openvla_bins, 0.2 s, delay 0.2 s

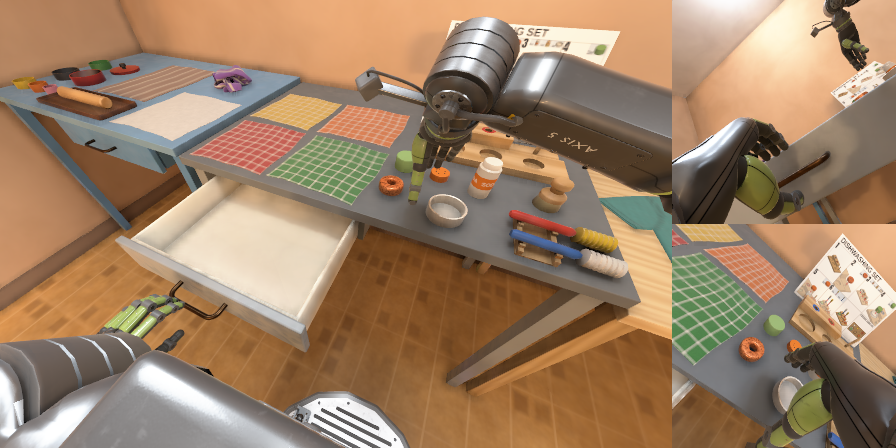R 150 -84 446, 0 69 73, 37 -67 64, 96, tips 15 -12 123, 21 106 124, 4 106 125, -13 107 122, -28 104 102. L -293 178 450, 38 -29 88, -17 91 37, 56, tips 15 -12 124, 21 -82 125, 4 -82 125, -13 -82 121, -28 -85 109. Base. Head 22 47. Camera 1226, 0 -69 -73

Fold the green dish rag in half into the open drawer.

128 127 127 128 128 128 255 128 128 128 128 128 128 128 128 128 128 128 128 128 128 128 128 127 127 128 128 128 147 128 128 128 128 128 128 128 128 128 128 128 128 128 128 128 128 128 128 128 128
